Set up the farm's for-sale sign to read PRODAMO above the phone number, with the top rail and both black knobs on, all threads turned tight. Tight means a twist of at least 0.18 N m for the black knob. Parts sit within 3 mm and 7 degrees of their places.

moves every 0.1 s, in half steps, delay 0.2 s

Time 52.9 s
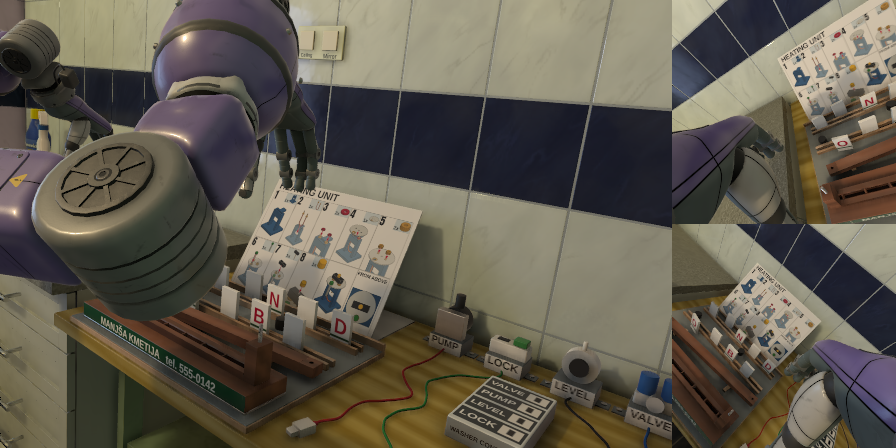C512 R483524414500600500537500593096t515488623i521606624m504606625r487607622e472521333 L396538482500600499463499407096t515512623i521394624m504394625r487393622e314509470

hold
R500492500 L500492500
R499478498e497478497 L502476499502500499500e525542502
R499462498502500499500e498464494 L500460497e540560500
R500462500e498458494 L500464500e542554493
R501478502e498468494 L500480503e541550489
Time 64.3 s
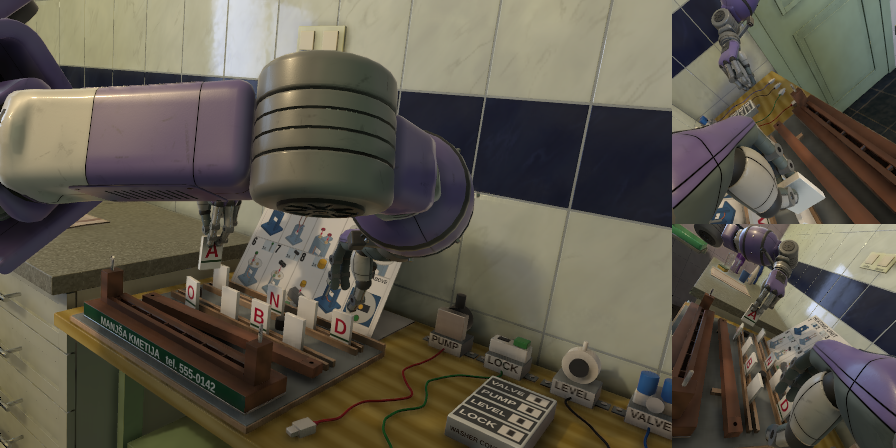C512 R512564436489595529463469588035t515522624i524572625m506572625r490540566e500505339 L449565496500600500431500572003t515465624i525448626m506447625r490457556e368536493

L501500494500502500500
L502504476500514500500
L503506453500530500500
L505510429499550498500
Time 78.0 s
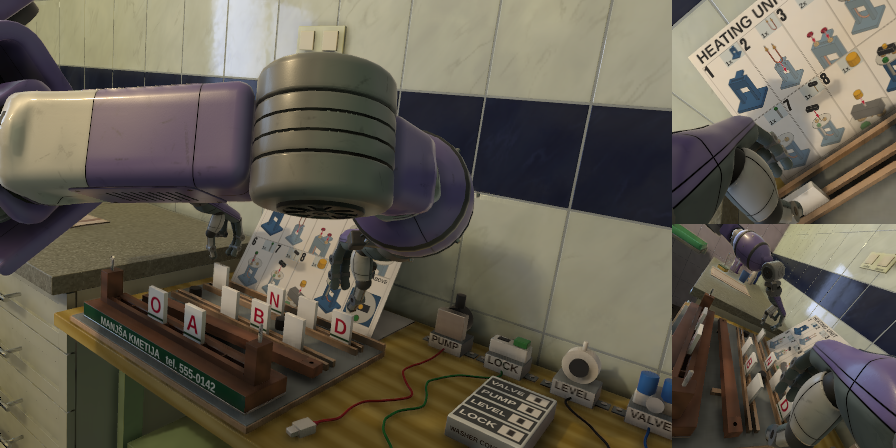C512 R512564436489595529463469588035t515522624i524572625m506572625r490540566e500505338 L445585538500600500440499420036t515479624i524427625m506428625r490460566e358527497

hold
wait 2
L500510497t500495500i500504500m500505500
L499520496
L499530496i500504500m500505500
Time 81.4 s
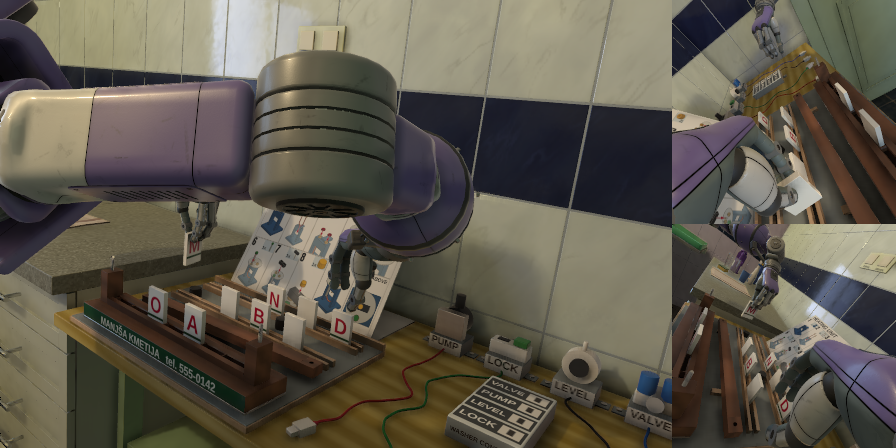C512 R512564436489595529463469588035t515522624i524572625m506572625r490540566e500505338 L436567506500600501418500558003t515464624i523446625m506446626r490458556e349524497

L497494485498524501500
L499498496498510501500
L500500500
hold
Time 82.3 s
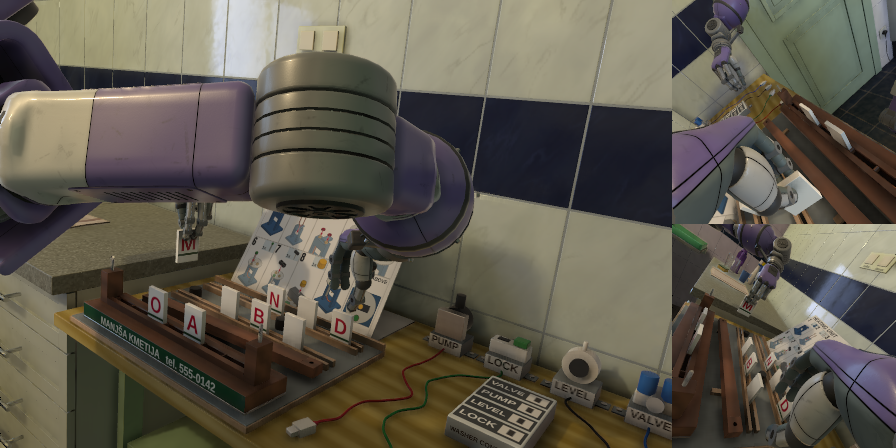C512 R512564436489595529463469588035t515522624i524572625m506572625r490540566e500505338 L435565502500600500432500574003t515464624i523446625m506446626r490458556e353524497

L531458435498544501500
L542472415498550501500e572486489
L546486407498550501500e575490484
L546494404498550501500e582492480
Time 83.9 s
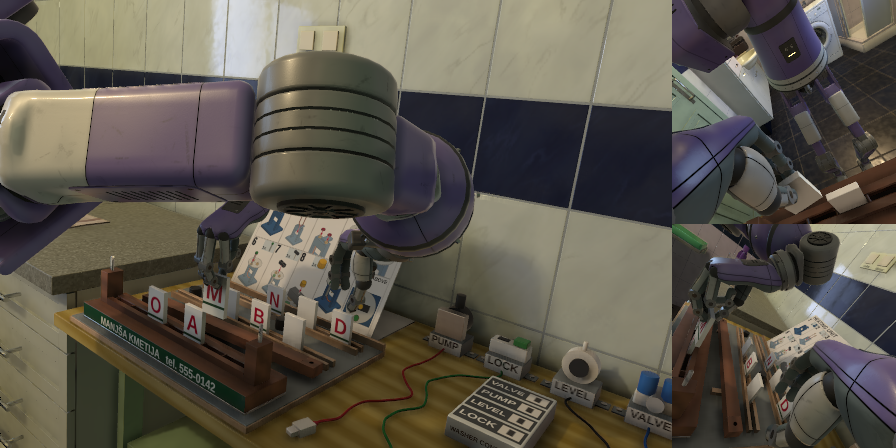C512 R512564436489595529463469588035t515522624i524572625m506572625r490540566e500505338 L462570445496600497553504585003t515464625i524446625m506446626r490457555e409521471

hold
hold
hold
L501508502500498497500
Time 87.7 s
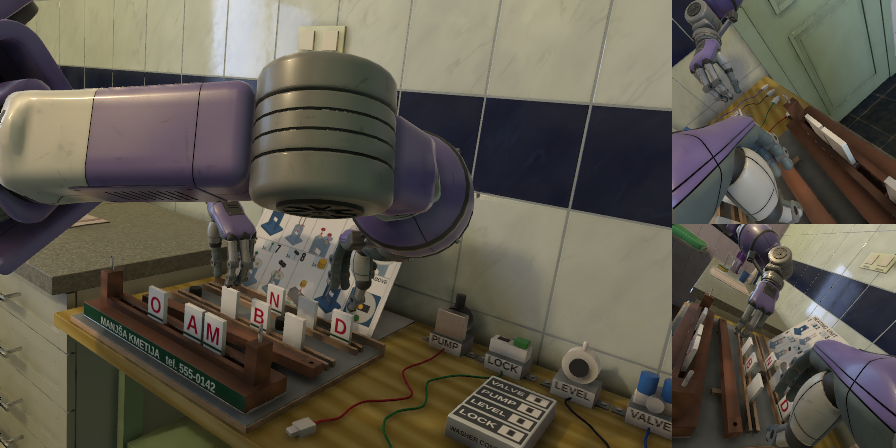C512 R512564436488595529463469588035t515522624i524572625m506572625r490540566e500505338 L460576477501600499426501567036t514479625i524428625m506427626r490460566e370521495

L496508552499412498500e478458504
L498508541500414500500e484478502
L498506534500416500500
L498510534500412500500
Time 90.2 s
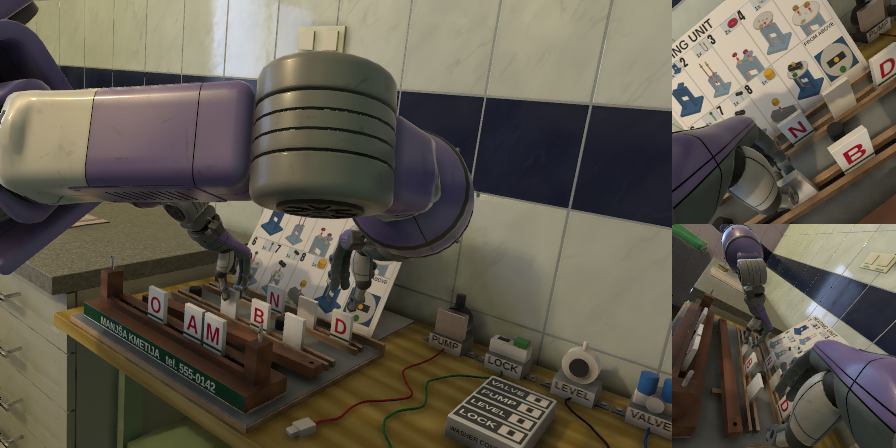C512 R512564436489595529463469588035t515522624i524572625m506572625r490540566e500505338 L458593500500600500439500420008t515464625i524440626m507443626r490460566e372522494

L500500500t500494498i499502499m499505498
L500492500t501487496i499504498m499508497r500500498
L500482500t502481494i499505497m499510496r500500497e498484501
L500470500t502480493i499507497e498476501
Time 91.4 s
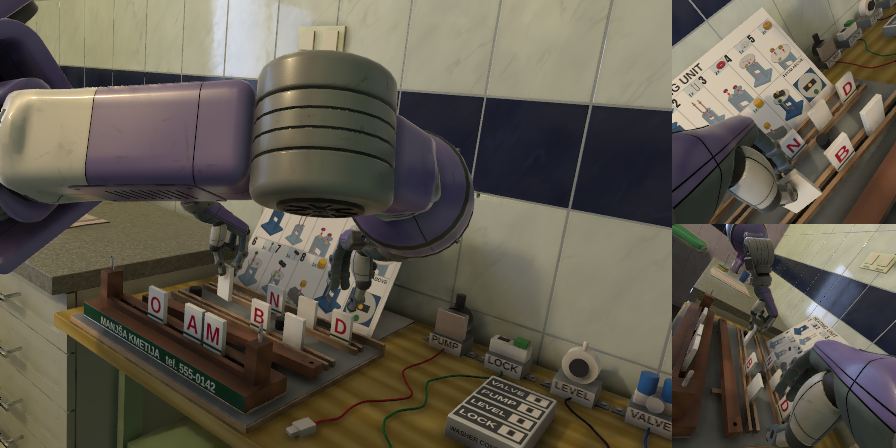C512 R512564436488595529463469588035t515522624i524572625m506572625r490540566e500505339 L456579496500600500415499447003t515462625i524444625m507445626r490460559e362513497

L475470466498584501500
L477470465500584500500r500499499
L478472467500582500500
L479474471498584501500
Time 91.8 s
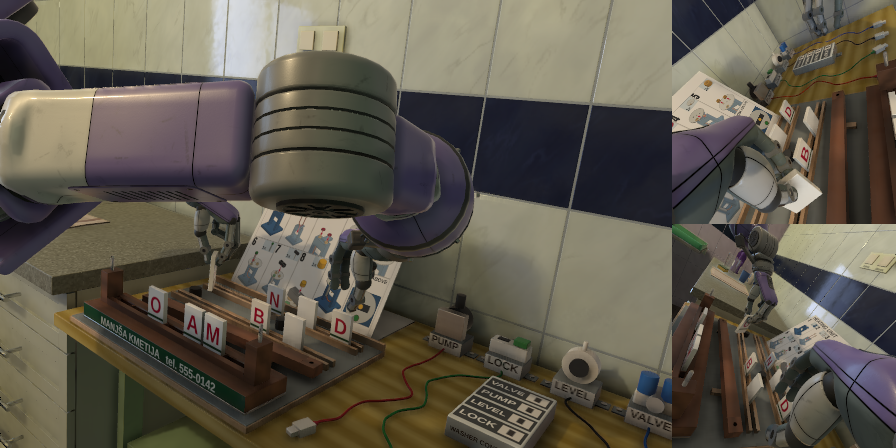C512 R512564436489595529463469588035t515522624i524572625m506572625r490540566e500505338 L451572489499600500400499503003t515463625i524444625m507445626r490459557e354510497

L482480476497580502500
L489484481498566501500e526512498
L492488486498546501500e523502498
L495494494498524501500
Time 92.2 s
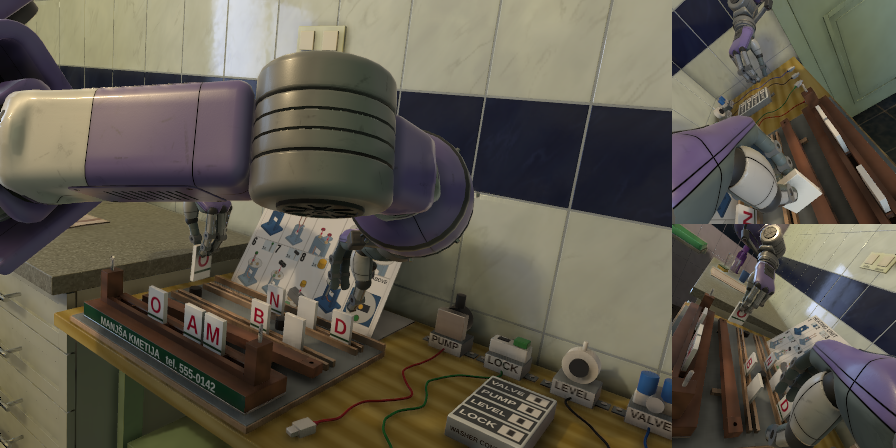C512 R512564436489595529463469588035t515522624i524572625m506572625r490540566e500505338 L446566484500600501418500557003t515463625i524444625m507445626r490458556e355515497

hold
hold
L500500500
L500498497500500500500
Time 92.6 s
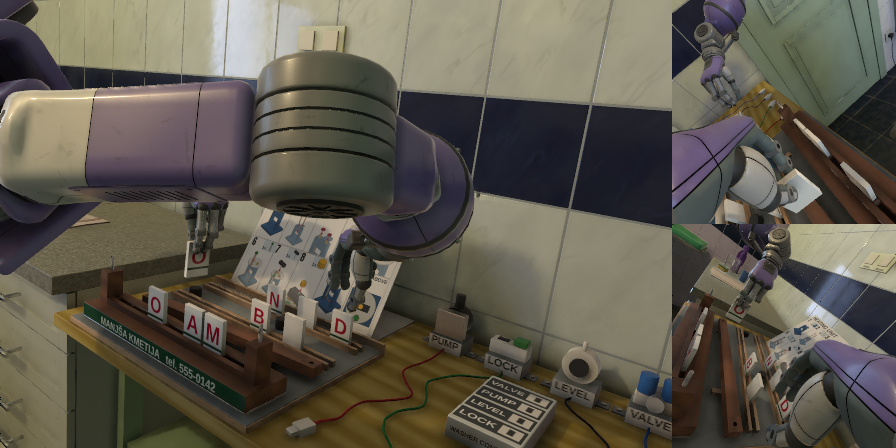C512 R512564436489595529463469588035t515522624i524572625m506572625r490540566e500505338 L445565482500600500432500574003t515463625i524444625m507445626r490458556e358515497

L502490496500508500500
L506482491500520500500
L513480483500534500500
L519482471500546500500
L530482453500552500500
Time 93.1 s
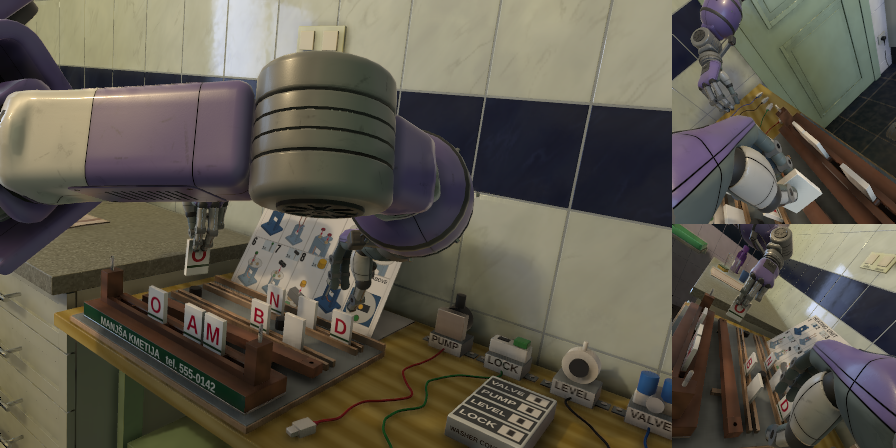C512 R512564436489595529463469588035t515522624i524572625m506572625r490540566e500505338 L446563481500600500437500578003t515463625i524444625m507445626r490458556e360515497

L540478433500552500500e587488476
L549474422500552500500e592484467
L553470414499552498500e601484458
L553470414499550498500e599488449
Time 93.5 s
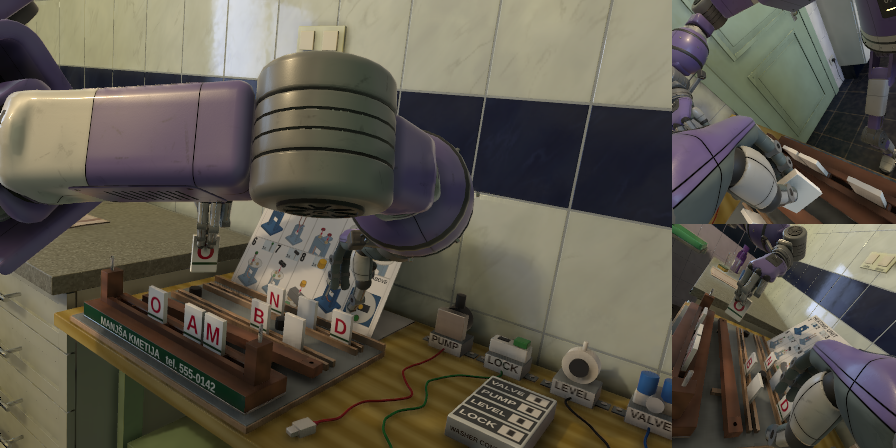C512 R512564436489595528463469588035t515522624i524572625m506572625r490540566e500505338 L451559472500600499467501594003t515463625i524444625m507445626r490458556e374515494

L555472412499552498500e603488437
L556484411500552500500e605490423
L554506415498550501500e602500413
L545538430498552501500e590516409
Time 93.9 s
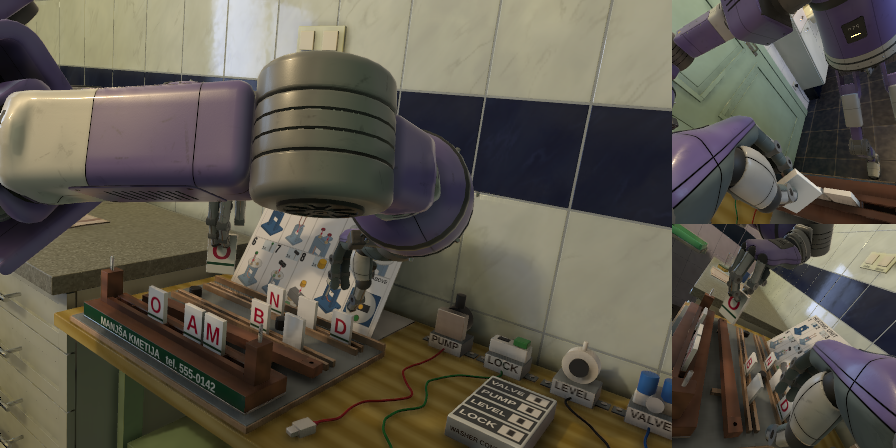C512 R512564436489595529463469588035t515522624i524572625m506572625r490540566e500505338 L462553454501600498504502600003t515463625i524444625m507445626r490458556e394512484

L532570449500552500500t500483494r500499500
L519594471500552500500
L509594488499548498500
L502582499500540500500
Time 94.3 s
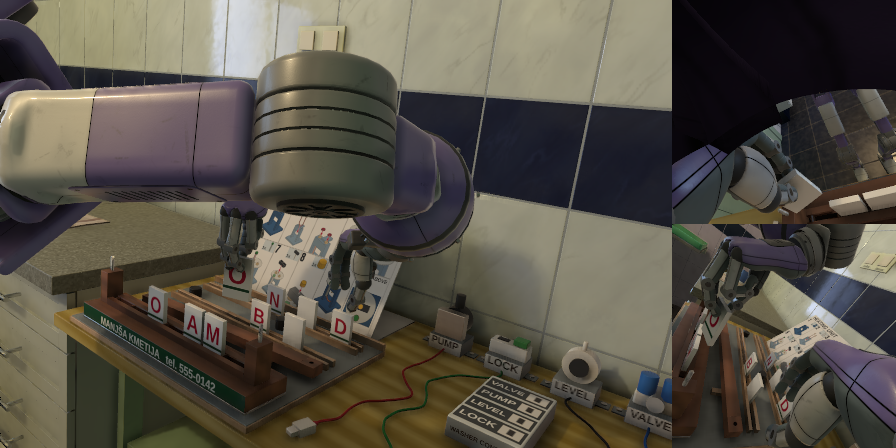C512 R512564436489595529463469588035t515522624i524572625m506572625r490540566e500505338 L471560439500600497540503592003t515463625i524444625m507445626r490458556e413515465

L501560502500528500500
L501532502500514500500
hold
hold
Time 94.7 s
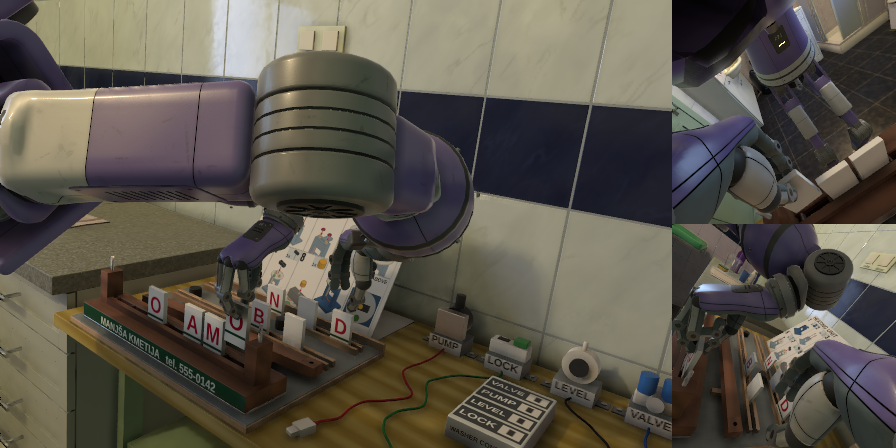C512 R512564436489595529463469588035t515522624i524572625m506572625r490540566e500505338 L472577438499600496564504577003t515463625i524444625m507445626r490457556e421523452

L500500500502500499500
hold
hold
L500508500
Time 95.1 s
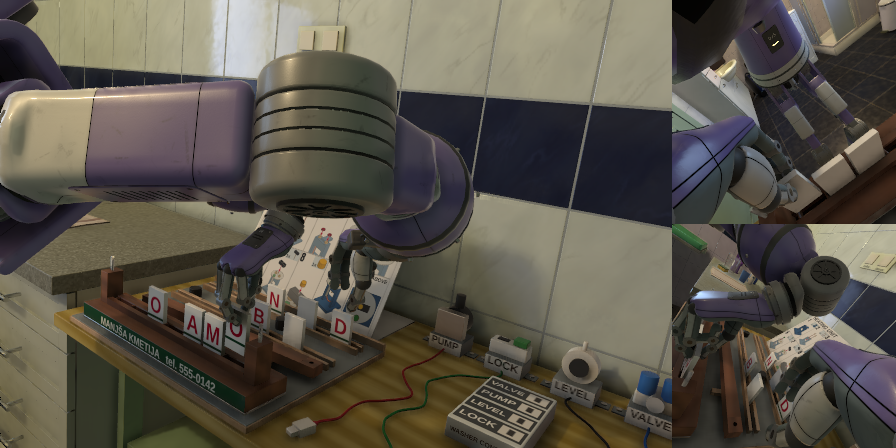C512 R512564436489595529463469588035t515522624i524572625m506572625r490540566e500505338 L473578438499600496566503575003t515463625i524444625m507445626r490457556e421524451

L500516500497500500500
L499520498
L500518500
L500522500
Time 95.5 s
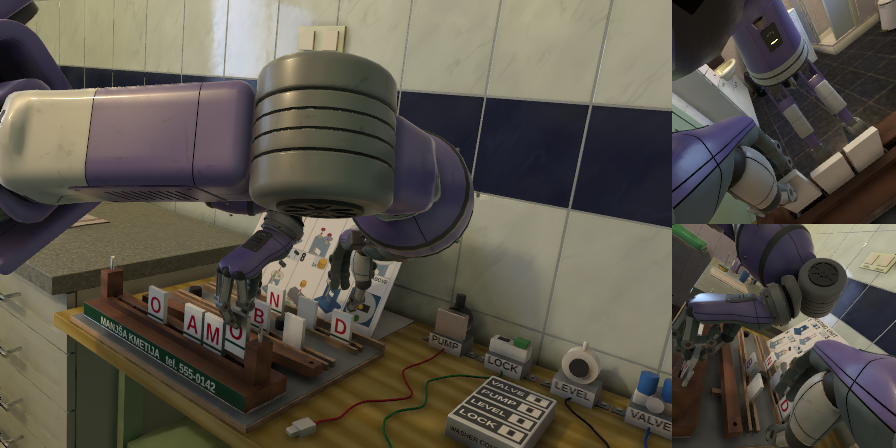C512 R512564436489595529463469588035t515522624i524572625m506572625r490540566e500505338 L472580438499600496566504575003t515463625i524444625m507445626r490457556e421525451

L500524500
L500518500
hold
hold
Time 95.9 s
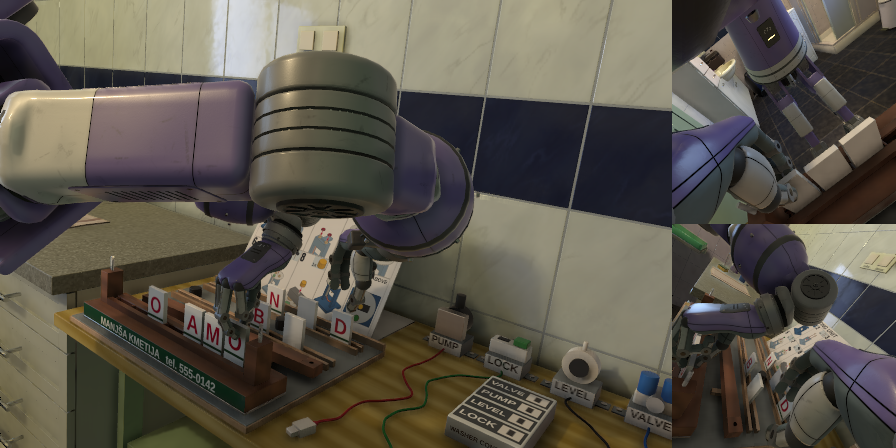C512 R512564436489595529463469588035t515522624i524572625m506572625r490540566e500505338 L472584438499600495566504575003t515463625i524444625m507445626r490457556e421528450

hold
L500500500t500491498i499504499m499505498
L500502500t500501500i500501500m500501500
Li500499500m500499500
Lt500501500i500498500m500498500
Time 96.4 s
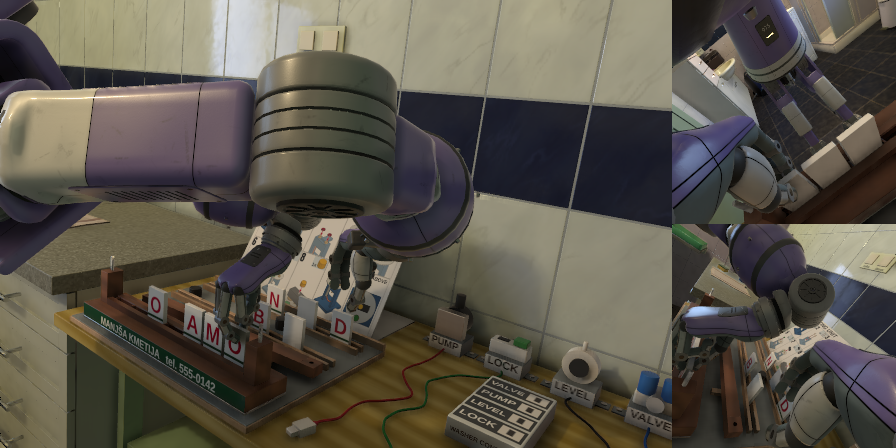C512 R512564436489595529463469588035t515522624i524572625m506572625r490540566e500505338 L472585438499600495566504575003t515463625i524444625m507445626r490457556e421528449

Lt500501500i500497500m500497500
Lt500502500i500497500m500497500
Lt500507499i500492500m500491499r500501504
R501500504500502500500 L500496500t500512499i500488500m500487499r500502506
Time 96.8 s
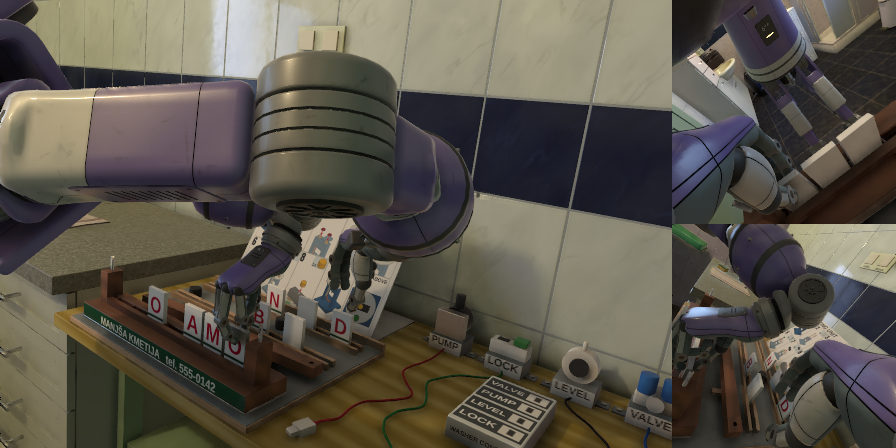C512 R512564436489595529463469588035t515522624i524572625m506572625r490540566e500505338 L472585438499600495566504575008t515465625i524442626m507443627r490457556e421528449

R501506522497510500500e505498516 L500474500t500512500i500488500m500487499r500503507
R502514546494520499500e508496531 L498450501t500508500i500493500r500501505
R502522570490532497500e511490552 L489436513500490500500r500501504
R502528588488542497500e509470576 L479438525498476501500
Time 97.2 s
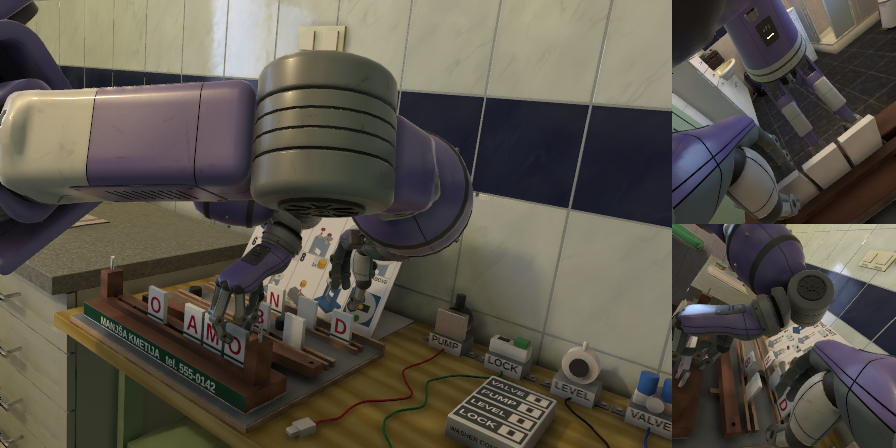C512 R513565438489595528466470589035t515522624i524572625m506572625r490540566e501504340 L472583438499600495566504575029t515475624i524431626m507431626r490459562e421527450

R501532599486548498500e502448608 L462456546495458504500r500500502
R501528599486548498500e489432630 L450476557492448503500
R502520573490536497500e481440609 L455490550492458503500
R502512543494522499500e482462573 L469498533494474502500
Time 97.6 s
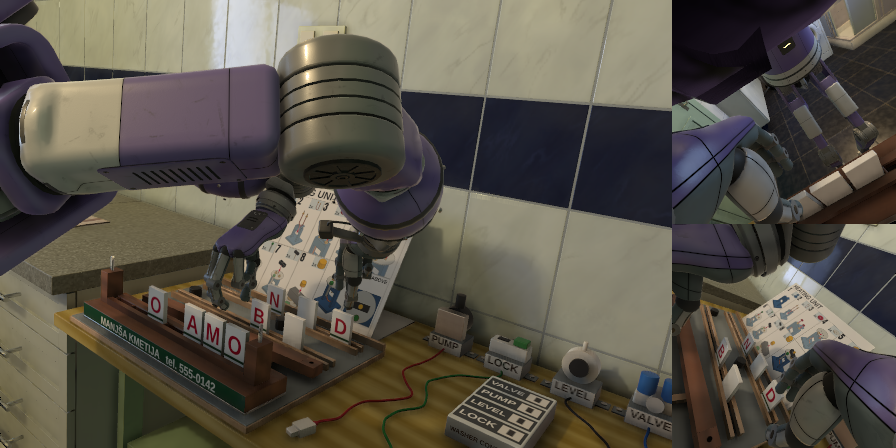C512 R513570454497598522491478597035t515522624i524572625m506572625r490540566e502499355 L469572442499600495553505585036t515478624i524428626m507427625r490460565e413522465

R505506524497516500500e481468556 L480498520497482502500
R504508522497514500500e482474553 L481498521498484501500
R500508527494514499500e479476553 L479498525498484501500
R500510527494514499500e481484549 L479500525497484500500
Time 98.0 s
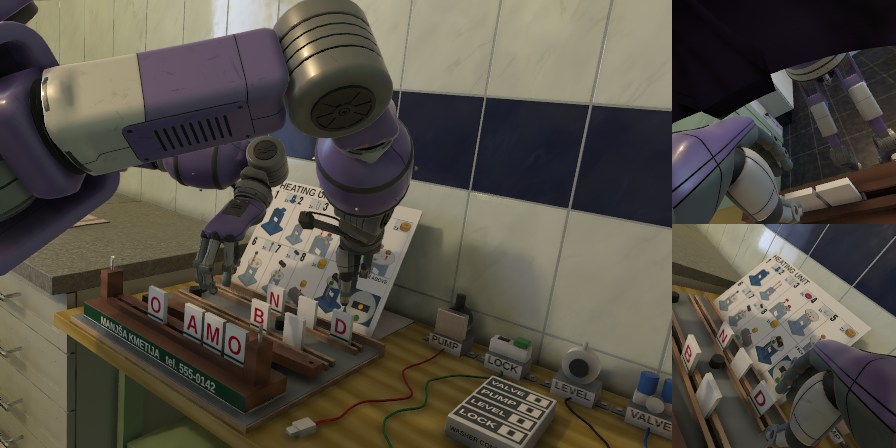C512 R514573465501599516510484598035t515522624i524572625m506572625r490540566e499490373 L461570450499600491532509594036t515479624i524428626m507427625r490460566e401524478

R502508526496514501500e484490542 L479500523498484501500
R500508527496516501500e494508532 L477496527498480501500
R501510532494520502500e500522527 L469496535496474501500
R503512535494526502500e505532521 L462496543496470501500
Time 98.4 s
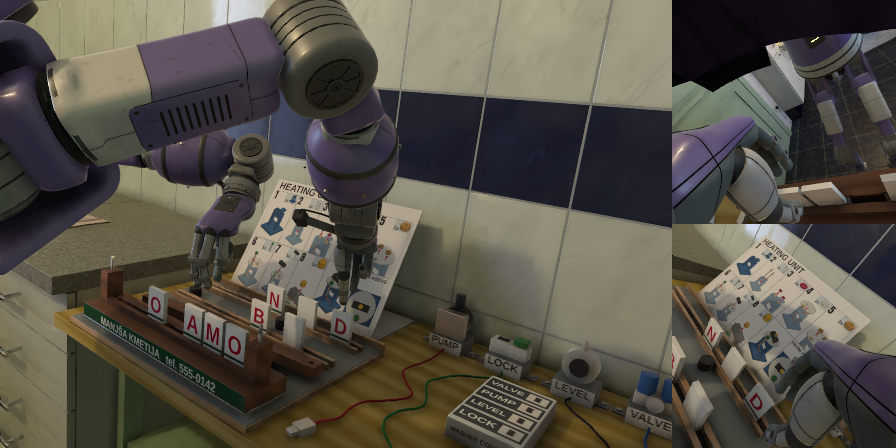C512 R514575470502599513519487597035t515522624i524572625m506572625r490540566e495487382 L457570455500599490521510597036t515479624i524428626m507427625r490460566e394525484

R506508538493528500500e505536524 L460496547496468501500
R505514541491534502500e509556526 L450496557494460499500
R504524546491542504500e513582531 L436494572492448499500
R502530540491542504500 L426492585492442499500
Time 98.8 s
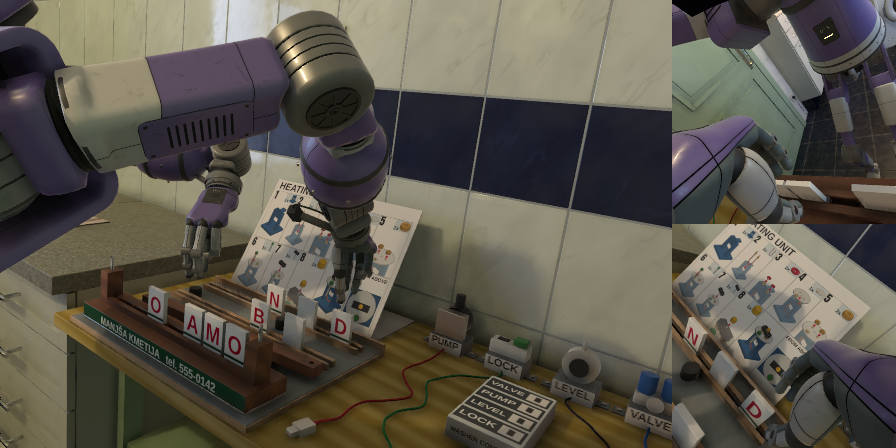C512 R514577477503600508534492594035t515522624i524572625m506572625r490540566e496492387 L450569463502599488501512599036t515479624i524428626m507427625r490460566e381525491

R501536529492532503500e505598521 L424492586492440499500
R502526513497518502500e506576505 L424492586492440499500
R507516500e505540496 L424492583490440497500
R501500502 L424492586492438496500
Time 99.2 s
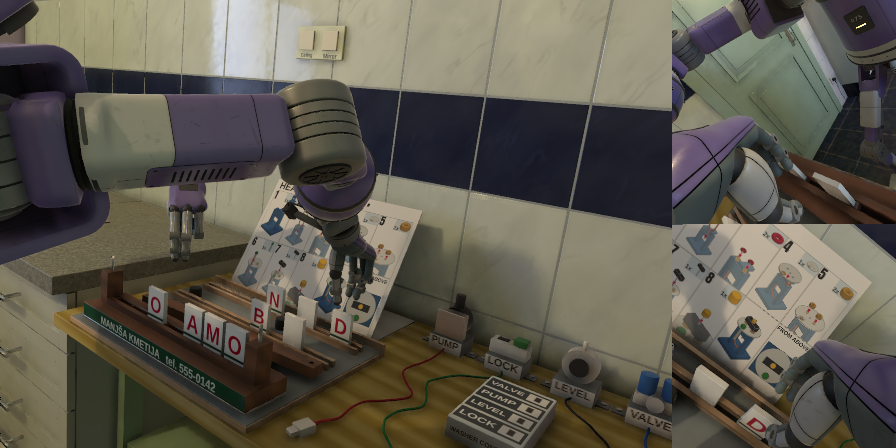C512 R514584485500600500559500580035t515522624i524572625m506572625r490540566e498513393 L434567482509598484458518589036t515479624i524428626m507427625r490460566e349527497

L423494584494440495500
L424492586495440494500
L424494583495440494500e401486466
L426492582495440494500e411484464
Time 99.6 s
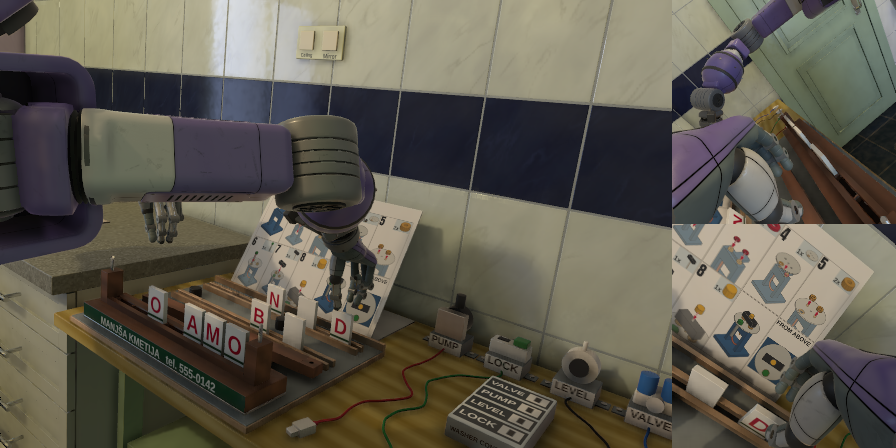C512 R515585485500600500561500579035t515522624i524572625m506572625r490540566e498514393 L421566497518597485429524566036t515479624i524428626m507427625r490460566e330526495

L426494579495440494500e419482460
L435494570498448494500
L450494554499462496500
L472498533499480498500
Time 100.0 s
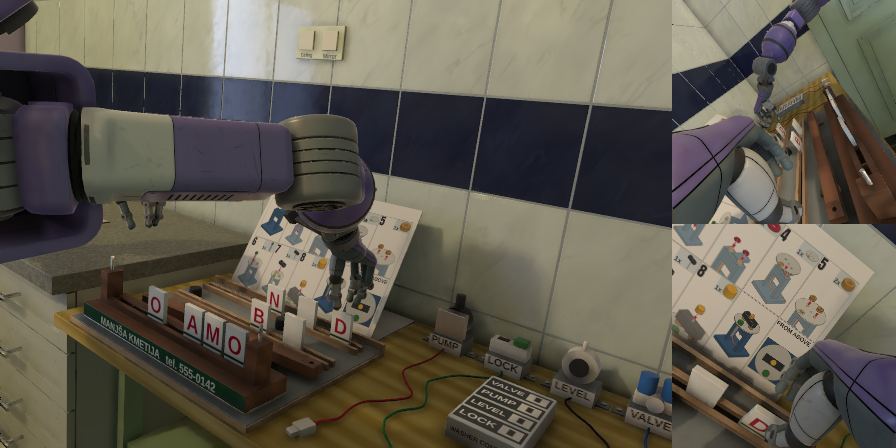C512 R515585485500600500561500580035t515522624i524572625m506572625r490540566e498514393 L406564514528596491409529529036t515479624i524428626m507427625r490460566e311524487

L489500513500492500500
hold
L500500500
hold
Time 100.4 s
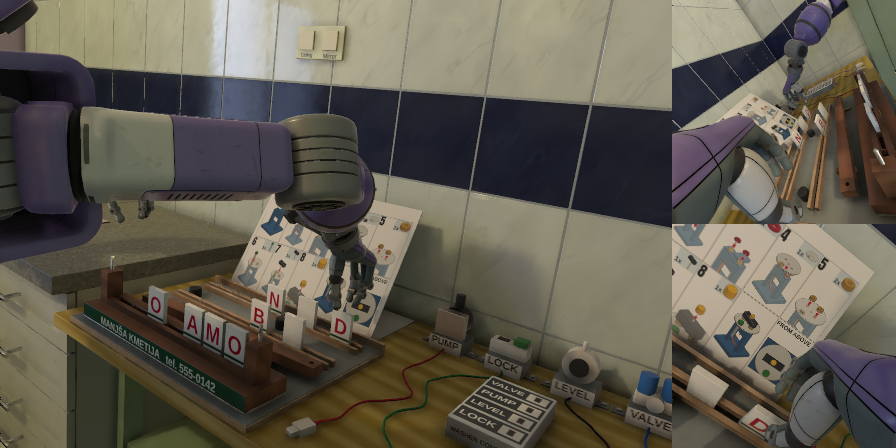C512 R515585485500600500561500580035t515522624i524572625m506572625r490540566e498514393 L399564522531595496406531512036t515479624i524428626m507427625r490460566e305522484

hold
R499510498t500503500i500496500m500496500
R499520498t500504500i500495500m500495500e501518502
R497530500498500501500i500495500m500495500e500528503
R499532498t500504500i500495500m500495500e500530503
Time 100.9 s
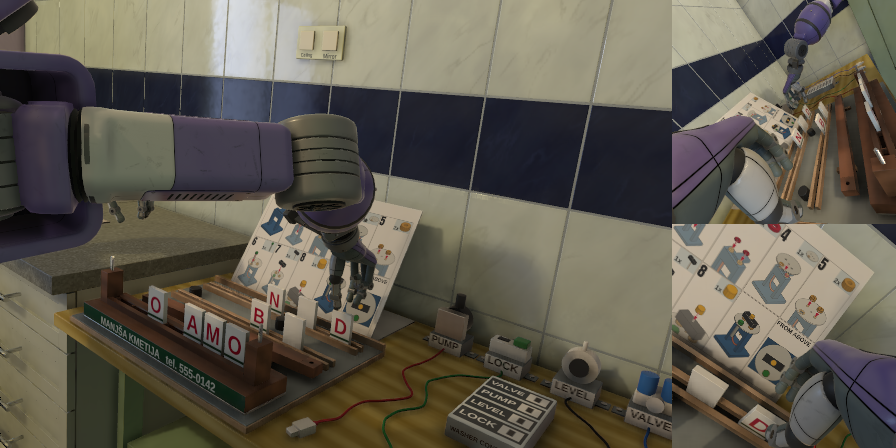C512 R515585485500600500561499580034t515522624i524572625m506571625r490540566e498514393 L399564522531595496406531512036t515479624i524428626m507427625r490460566e305522484

R500528500t500503500i500495500m500495500e499526498
R500524500t500503500i500495500m500495500e499522498
R500512500t500503500i500494500m500495500e500514500
Rt500504500i500494500m500495500
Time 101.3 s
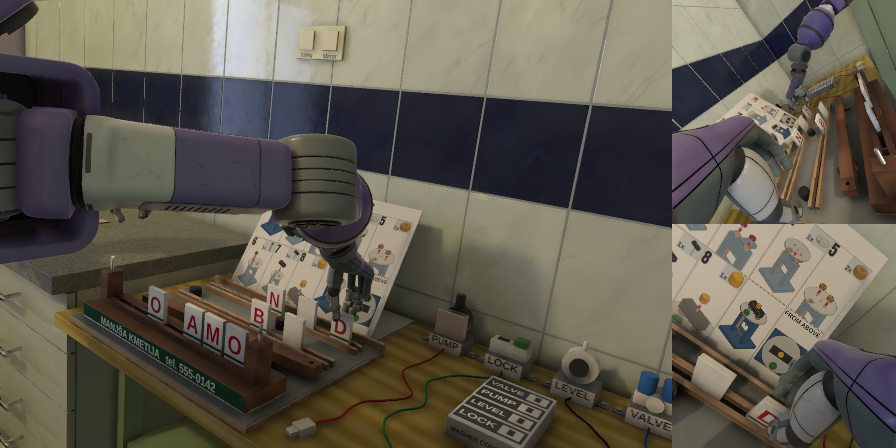C512 R515591485500600500561500580023t515527624i524565626m506565625r490540566e498520393 L399563522531595496406531512036t515479624i524428626m507427625r490460566e305522484

Rt500504500i500494500m500495500
Rt500504500i500494500m500495500
Rt500504500i500494500m500495500
Rt500504501i500494500m500495500
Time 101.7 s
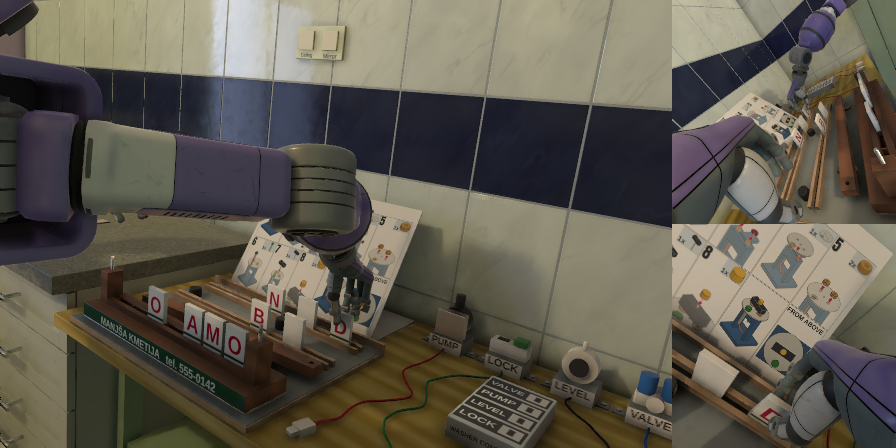C512 R515593485500600500561500580013t515531624i524558626m506558626r490540566e498522393 L399564522531595496406531512036t515479624i524428626m507427625r490460566e305523484

R500498500t500504500m500495499
R499478498t500505498i499497498m500498498r500500499e502478499
R498454497t501511496i498495497m500496497r500500497e502456493
R493428483t501517493i498493496m500494496e509446476
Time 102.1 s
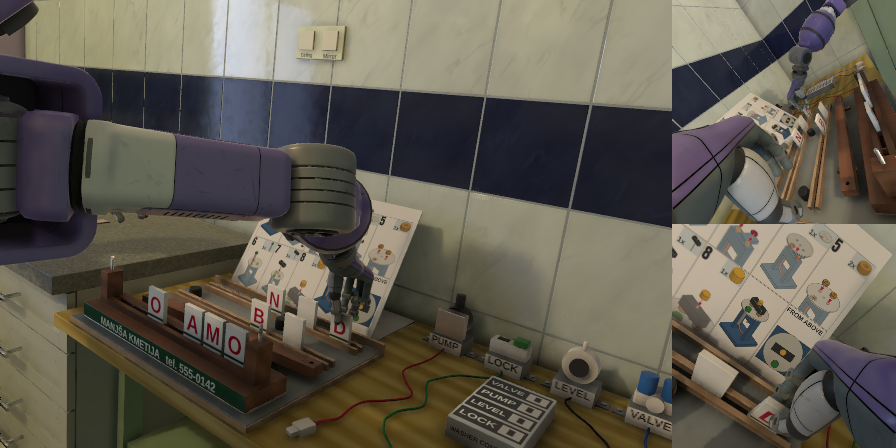C512 R515593485500600500561500580006t515533625i524553626m506554626r490540566e498521393 L399564522531595496406531512036t515479624i524428626m507427625r490460566e305523484

R487418462t502515495r500500497e517452455
R482420441t502515495i498491497m499493497r500500497e520452433
R475428429e519456424
R470434423r500500497e516462421
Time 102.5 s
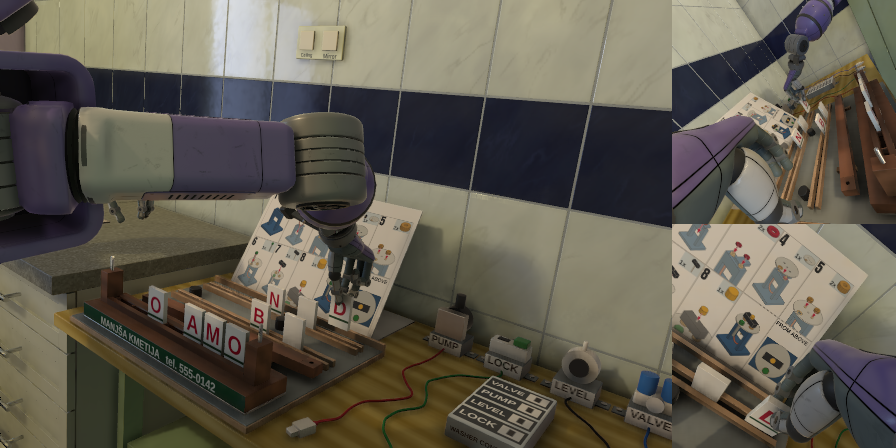C512 R513580481500600500561500580003t515535624i524553625m507554625r490540563e500512388 L399564522531595496406531512036t515479624i524428626m507427625r490460566e305522484

R469440421e511474420
R472436421r500501497e506476421
R472436421e502476422
R472436421e499482424
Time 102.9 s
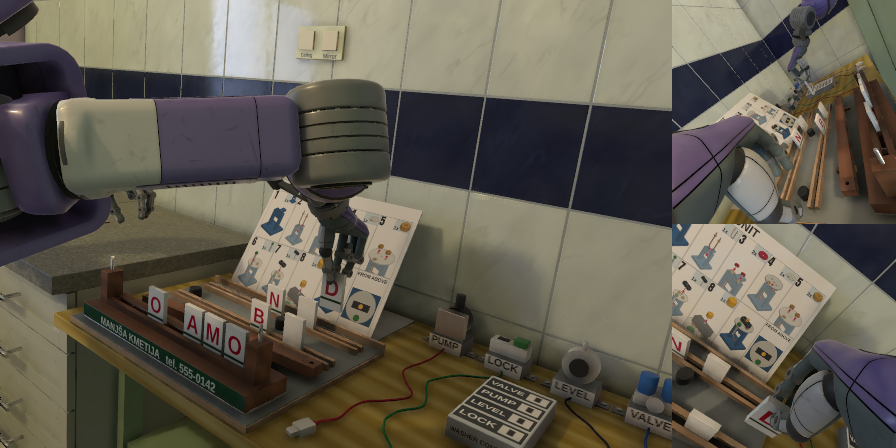C512 R507565464500600500561500580003t515535624i524553626m506554625r490540559e503503368 L399564522531595496406531512036t515479624i524428626m507427625r490460566e305523484

R473438426r500501498e497490428
R478450439e495492442
R482466456
R489480476
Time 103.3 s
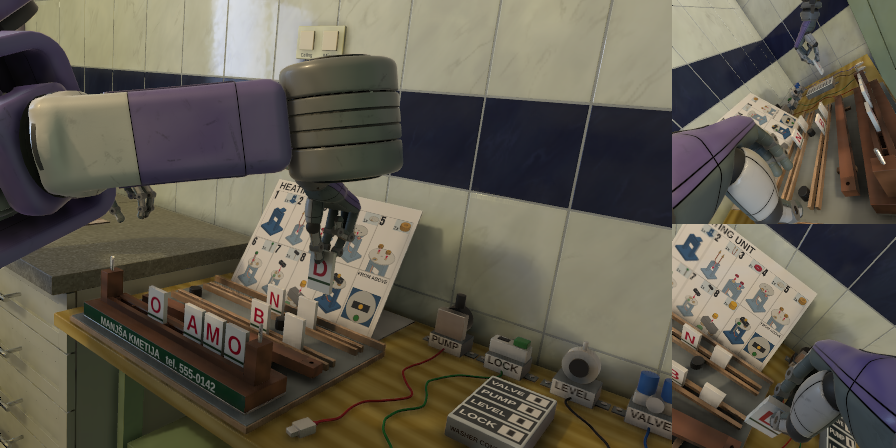C512 R502553450500600500561499580003t515535624i524553626m506553625r490541557e503501356 L399563522531595496406531512036t515479624i524428626m507427625r490460566e305522484

hold
hold
hold
R502500499
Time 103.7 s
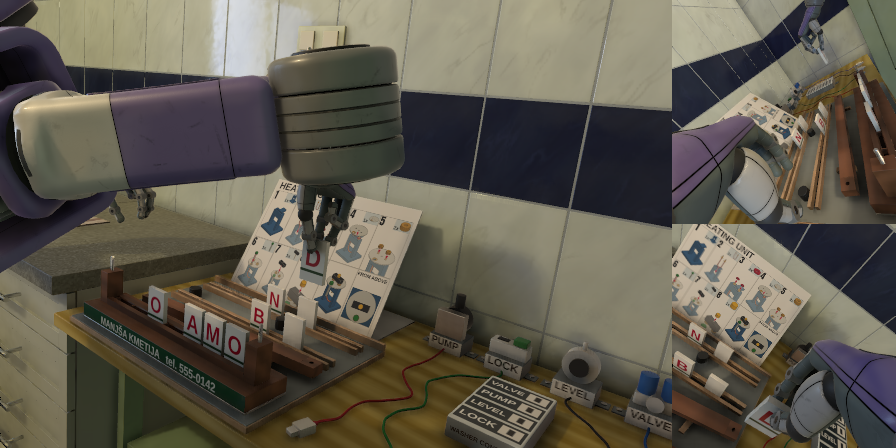C512 R499549444500600500561500580003t515535624i524553626m506553625r490542556e502500350 L399564522531595496406531512036t515479624i524428626m507427625r490460566e305522484

R505498496
R510496493500504500500
R517494485500506500500
R522494479500506500500e495494476
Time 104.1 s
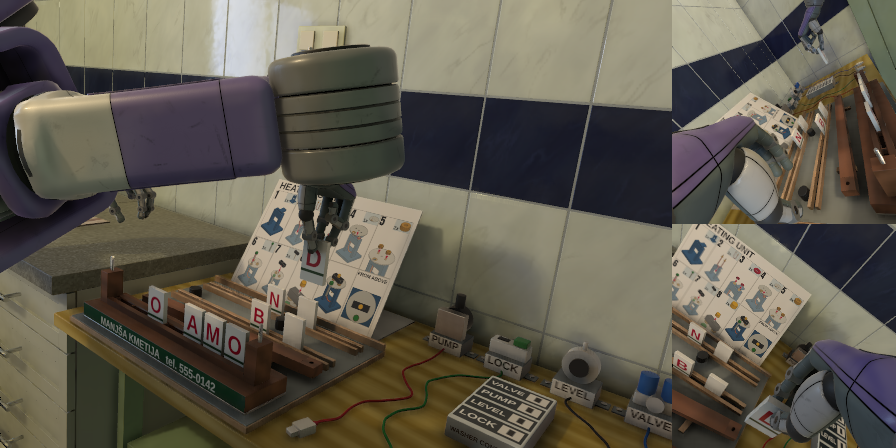C512 R500549444500600500561500580003t515535624i524553626m506553625r490542556e502500350 L399564522531595496406531512036t515479624i524428626m507427625r490460566e305522484

R529492471500508500500e492488469
R532490466500510500500e491490467
R536488461500512500500e490494463
R537490456499514498500e489496458
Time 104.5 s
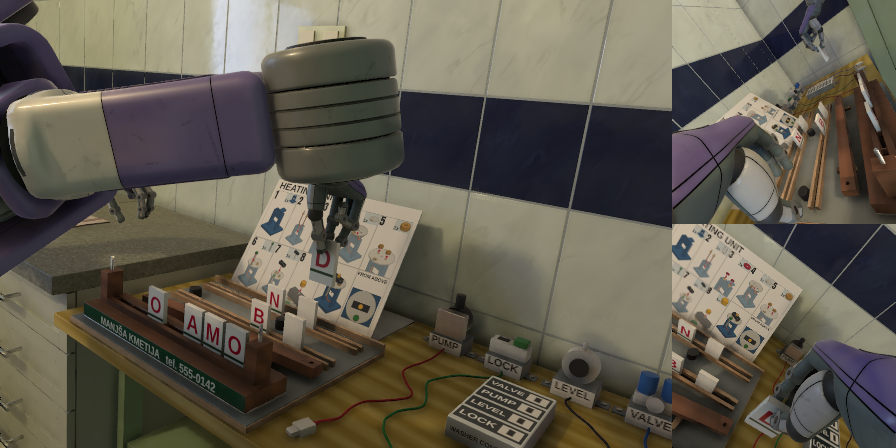C512 R504547440500600500564500577003t515535624i524553626m506553625r490542556e501499346 L399564522531595496406531512036t515479624i524428626m507427625r490460566e305522484

R539490449499516498500e487498455
R538490447500516500500e487506455
R537492446500516500500e486510453
R536496444500516500500e484512452
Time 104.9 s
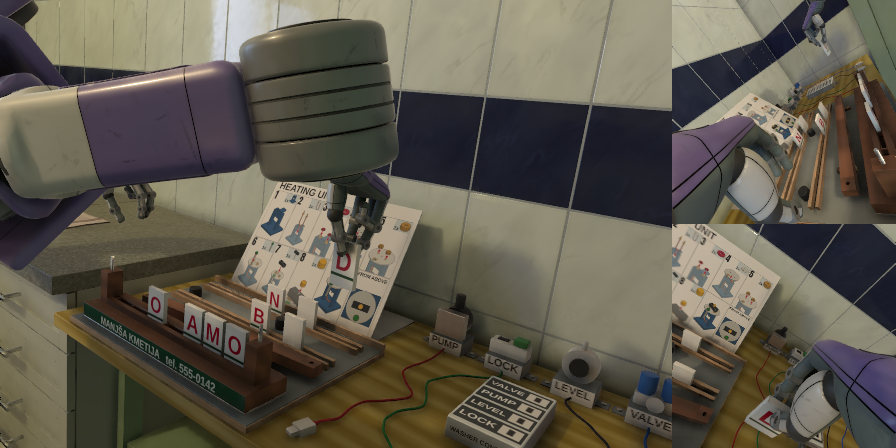C512 R512545431500600500571500570003t515535624i524553626m506553625r490542556e499498337 L399564522531595496406531512036t515479624i524428626m507427625r490460566e305522484

R530500443499516498500e484514455
R524502445499514498500e486522461
R519508449499514498500e487530462
R516512454502514499500e487536465
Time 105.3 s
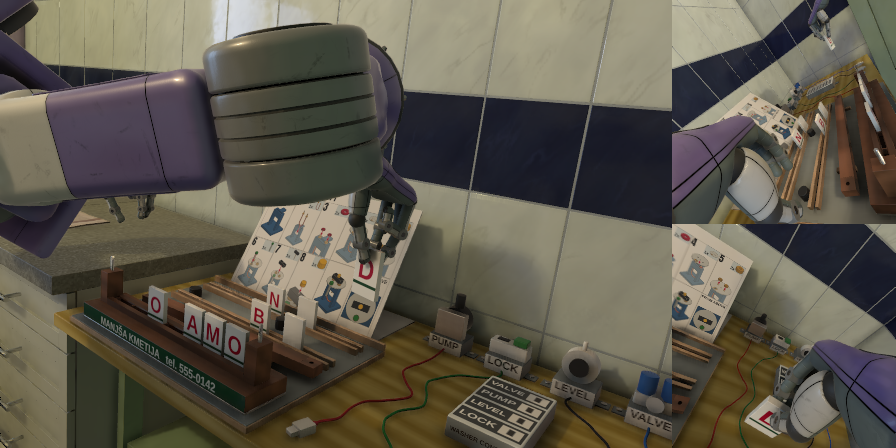C512 R519544419500600501579500562003t515535624i524553626m506553625r490542556e496501328 L399563522531595496406531512036t515479624i524428626m507427625r490460566e305522484

R510516460500512500500e489536471
R502520469500508500500e490544480
R497522480500506500500
R490526490e499556496 Le502500499
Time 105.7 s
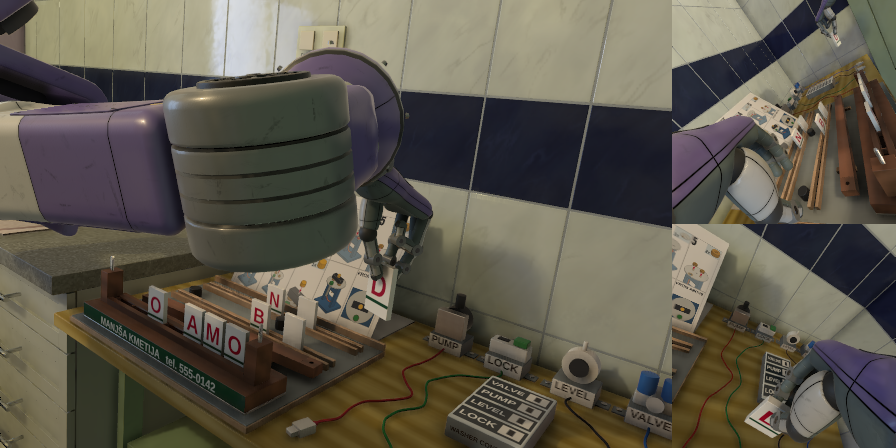C512 R522546409501600501584499554003t515535624i524553626m506553625r490542556e493509321 L399564522531595496406531512036t515479624i524428626m507427625r490460566e305522484

R481528501499500498500e502542503 Le502500499
R478522511499496498500
R482514513e505504506
R479518518500494500500e507536517
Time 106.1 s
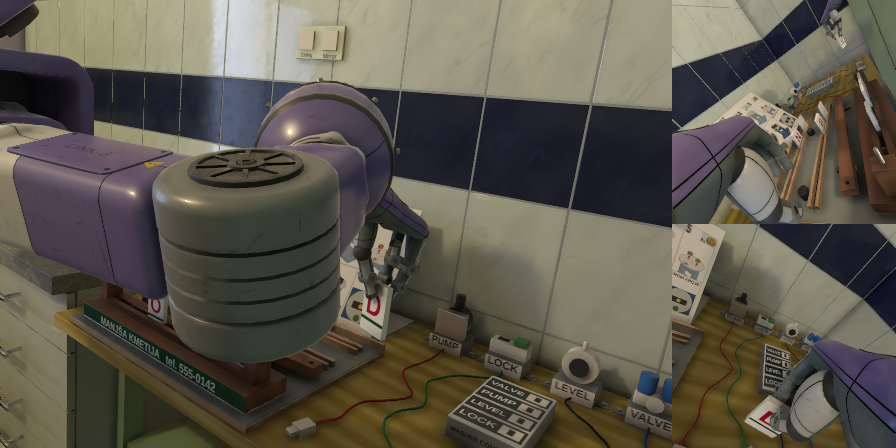C512 R520552407501600501585499552003t515535624i524553626m506554625r490542556e493519319 L399564522530595496406531512036t515479624i524428626m507427625r490460566e305522484

R473514530501490502500e512552523
R467514537500488500500e514544529
R464510542500488500500e517534540
R462504543500486500500e516524535
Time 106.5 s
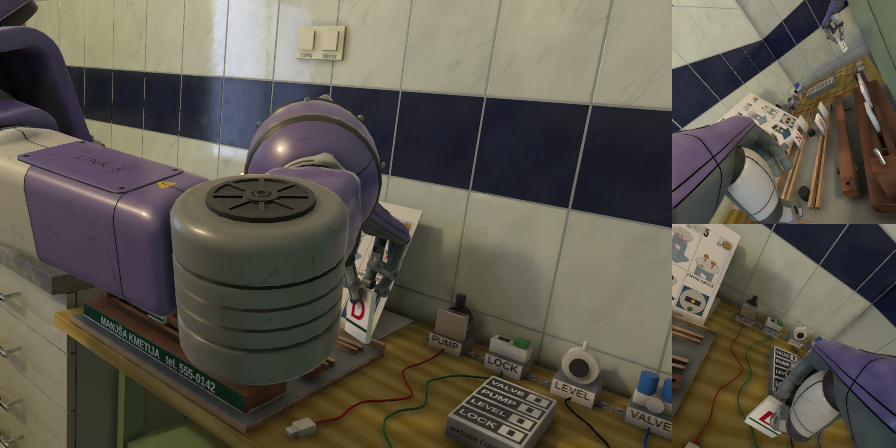C512 R516555411501600501583498556003t515535624i524553626m506554625r490542556e494524322 L399563522531595496406531512036t515479624i524428626m507427625r490460566e305522484

R464502542500484500500e515516541
R464498542502484499500e514510539
R464496542503484500500e513506538
R466494538501484502500e512500533
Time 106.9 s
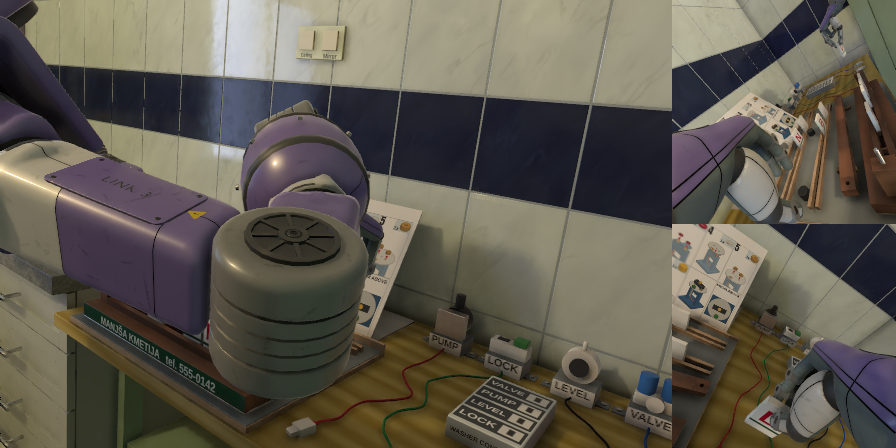C512 R508556420501600502577498564003t515535624i524553626m506554625r490542556e497529331 L399564522531595496406531512036t515479624i524428626m507427625r490460566e305522484

R468494534501484502500e510496530
R471492529500488500500e510494527
R476492525500490500500e509492526
R481494519500490500500e506494518
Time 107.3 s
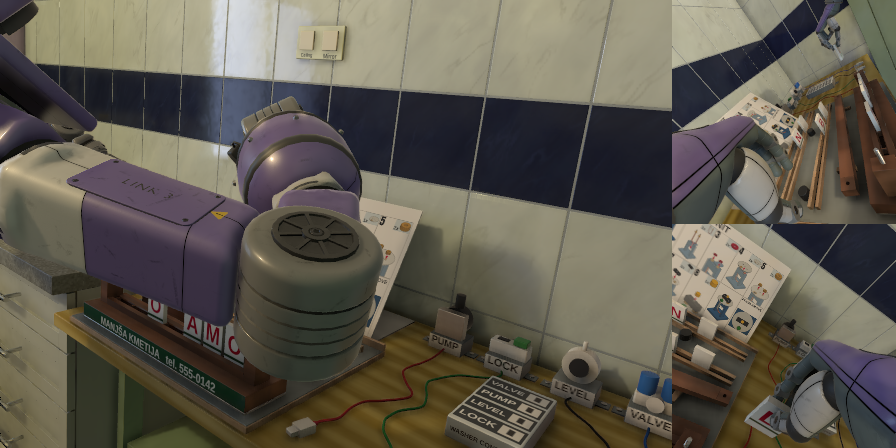C512 R501555428501600502569498572003t515535624i524553626m506554625r490542556e500530338 L399563522531595496406531512036t515479624i524428626m507427625r490460566e305522484

R485494516503492500500e504494512
R488496511500494500500e504496509
R493496508e503496508
R497498502500498500500e500498503
